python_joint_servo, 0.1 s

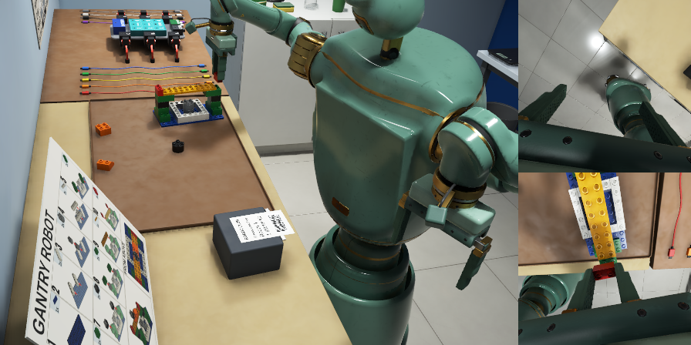R joints -59 50 98 131 156 -147 71, 200 -519 956, 2 1 -100, -18 -98 -1, 31. L joints 163 80 -122 128 164 -133 103, 359 355 1038, 0 0 -100, 9 -100 0, 110. Torso joints 219. Base. Camera 943 635 1563, -52 -64 -57, -81 58 9
right.servo_j([-1.036, 0.874, 1.711, 2.287, 2.718, -2.564, 1.243])
right.gripper.move(0.031)
left.servo_j([2.852, 1.388, -2.131, 2.232, 2.855, -2.323, 1.799])
left.gripper.move(0.110)
torso.move(0.219)
base.move(0.000, 0.000, 0.000)

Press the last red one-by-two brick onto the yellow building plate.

right.servo_j([-1.050, 0.838, 1.711, 2.272, 2.680, -2.546, 1.172])
right.gripper.move(0.000)
left.servo_j([2.860, 1.387, -2.130, 2.231, 2.865, -2.331, 1.806])
torso.move(0.217)
